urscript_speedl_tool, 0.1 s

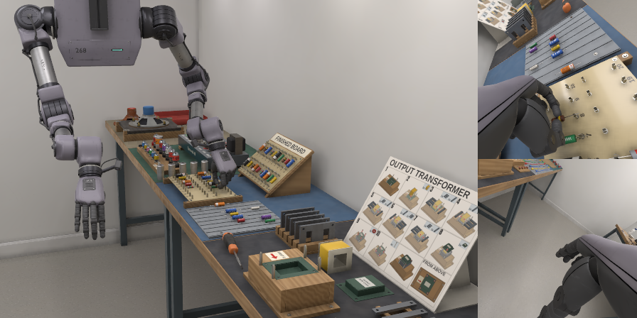R -386 615 1507, -1 100 0, 24 0 -97, 96, tips 15 -12 123, 26 105 124, 5 106 125, -16 106 122, -40 102 103. L -69 676 2050, -12 98 17, -58 -21 78, 0, tips 15 -38 108, 22 -55 109, 5 -45 63, -12 -43 55, -28 -40 51. Base. Camera 1516, 0 27 96, 100 -1 0

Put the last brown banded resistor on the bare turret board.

speedl(in_tool([0.000, 0.000, 0.000, 0.00, 0.00, 0.00]), a=5) # right
rq_move(0) # right
set_thumb([0.000, 0.000, 0.000]) # right
set_index([0.000, 0.000, 0.000]) # right
set_middle([0.000, 0.000, 0.000]) # right
set_ring([0.000, 0.000, 0.000]) # right
set_little([0.000, 0.000, 0.000]) # right
speedl(in_tool([0.000, -0.005, 0.019, 0.00, 0.00, 0.00]), a=5) # left
rq_move(255) # left
set_thumb([0.000, 0.000, 0.000]) # left
set_index([0.000, 0.000, 0.000]) # left
set_middle([0.000, 0.000, 0.000]) # left
set_ring([0.000, 0.000, 0.000]) # left
set_little([0.000, 0.000, 0.000]) # left
set_base([0.000, 0.000, 0.00])
